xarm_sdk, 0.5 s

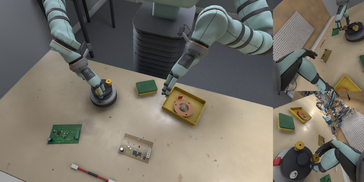R 575 -143 862, 0 -1 -100, 43 90 -1, 30, tips 12 18 104, 18 60 105, 3 61 106. L 514 131 953, 1 0 -100, -93 35 -1, 81, tips 13 16 100, 18 -95 101, 3 -95 102. Base. Camera 851 103 1353, -54 -17 -82, -32 95 2
right.set_servo_cartesian([574.8, -142.9, 861.7, -179.2, 0.2, 154.8])
right.set_gripper_position(320)
right.move_thumb(12.4, 17.6, 104.4)
right.move_index(17.8, 60.2, 105.3)
right.move_middle(3.4, 61.0, 105.6)
left.set_servo_cartesian([514.4, 131.2, 953.0, -179.4, 0.1, -110.8])
left.set_gripper_position(850)
left.move_thumb(12.8, 16.3, 99.6)
left.move_index(17.9, -95.1, 100.9)
left.move_middle(3.1, -95.3, 101.9)
base.move(0.0, 0.0, 0.0)

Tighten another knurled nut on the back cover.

right.set_servo_cartesian([574.3, -141.1, 862.3, -180.1, 0.0, 181.8])
right.set_gripper_position(325)
right.move_thumb(11.7, 16.9, 104.5)
right.move_middle(3.4, 61.1, 105.5)
left.set_servo_cartesian([514.4, 131.7, 952.9, -179.4, 0.1, -110.8])
left.set_gripper_position(848)
left.move_thumb(12.7, 16.3, 99.6)
left.move_index(17.8, -95.7, 100.3)
left.move_middle(3.1, -95.4, 101.9)
base.move(-0.1, 0.0, 0.0)
